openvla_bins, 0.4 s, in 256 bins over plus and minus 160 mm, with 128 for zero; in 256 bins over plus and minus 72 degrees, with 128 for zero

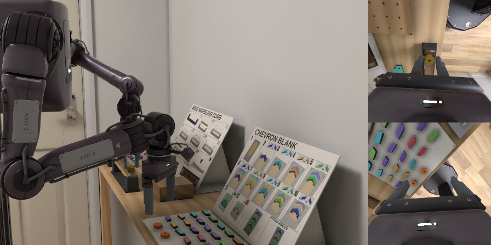R -63 213 1239, 1 99 17, -42 16 -89, 110. L -192 152 1683, 1 99 17, -96 6 -28, 32. Base. Camera 531, -1 -99 -17

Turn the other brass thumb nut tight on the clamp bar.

128 128 128 128 128 128 255 128 129 128 127 38 113 75 128 128 128
